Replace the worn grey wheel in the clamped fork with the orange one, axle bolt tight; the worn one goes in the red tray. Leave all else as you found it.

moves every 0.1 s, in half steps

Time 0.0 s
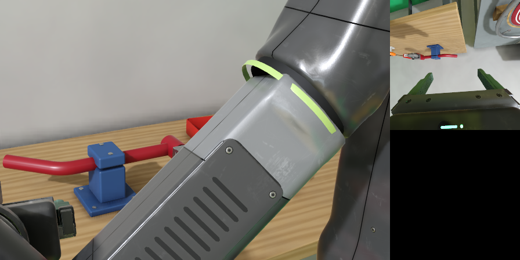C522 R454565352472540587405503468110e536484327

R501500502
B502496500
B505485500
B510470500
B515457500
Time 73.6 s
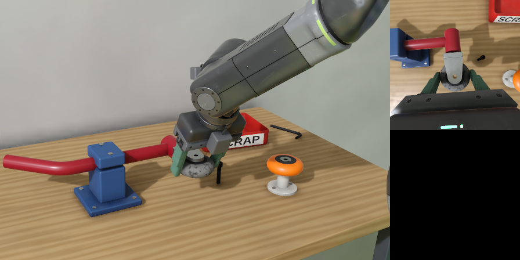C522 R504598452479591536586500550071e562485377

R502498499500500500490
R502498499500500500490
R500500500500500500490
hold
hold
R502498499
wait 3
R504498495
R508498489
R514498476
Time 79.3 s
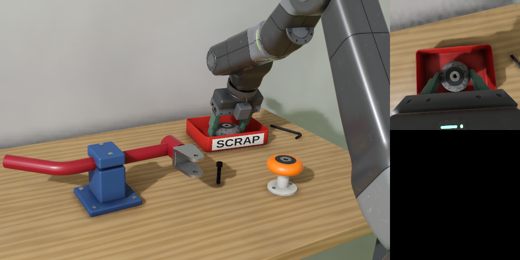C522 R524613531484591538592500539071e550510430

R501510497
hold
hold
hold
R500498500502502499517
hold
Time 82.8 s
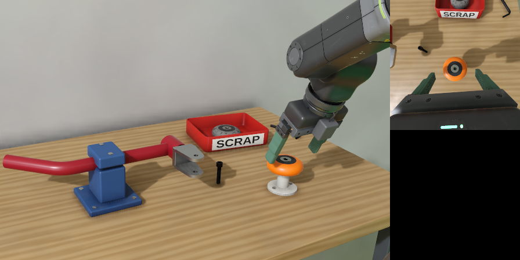C522 R551596465479591536586500551098e575483373

hold
hold
R500500500
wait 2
R498506501
R496514505
R492524511
R492530514
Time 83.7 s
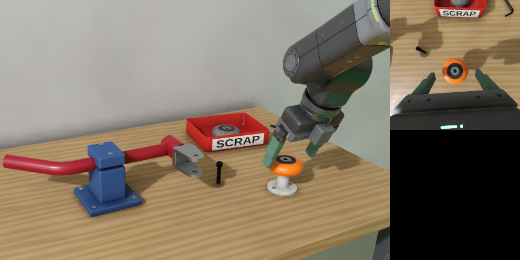C522 R550600467479591536586500551098e574484377

R493532513
R494526510
R497516506
R497510504
hold
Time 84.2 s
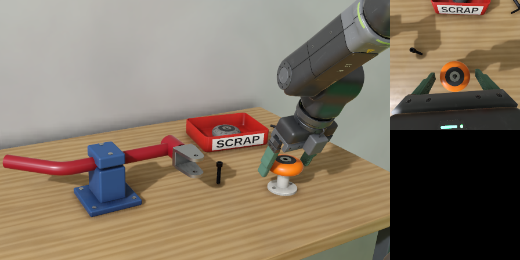C522 R549605469479591536586500551098e571485384

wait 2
R499498498500500500460
R499500498500500500460
R500500500500500500460
hold
R502498499500500500460
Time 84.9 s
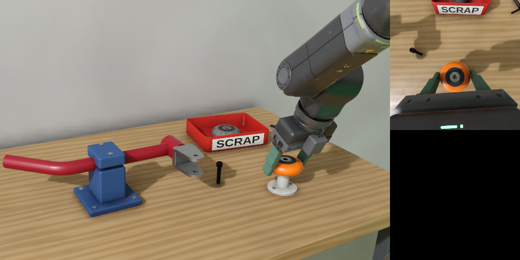C522 R549605469479591536586500551071e570485384

R501498497500500500490
R499498498501500502490
R500500500501500502490
hold
hold
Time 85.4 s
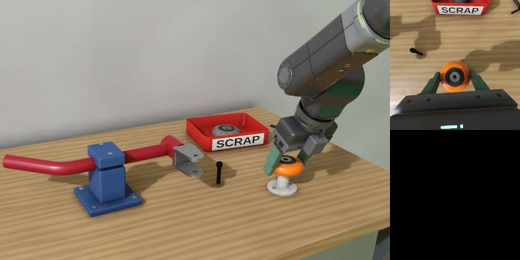C522 R549605469478590537586500551071e571485384

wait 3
R499494498
R499488498
R499476498
R496468493
R486464483
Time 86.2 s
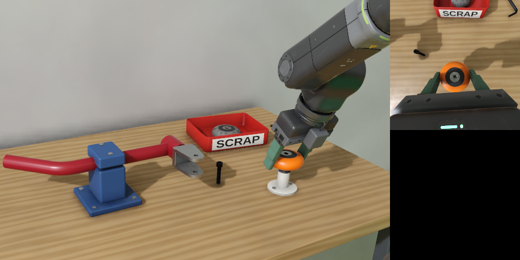C522 R548601469478590537586500550071e572484380

R475466472
R461472458
R447480445
R437490437
R433498434
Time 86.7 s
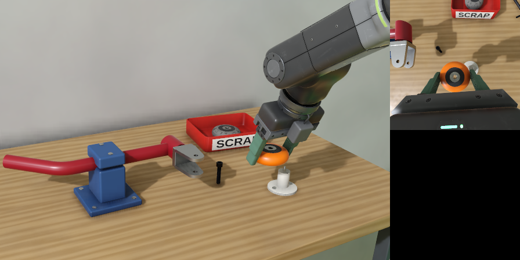C522 R537595457479590537586500550071e576483369

R429504434
R428506437
R428510444
R430512452
R440512467
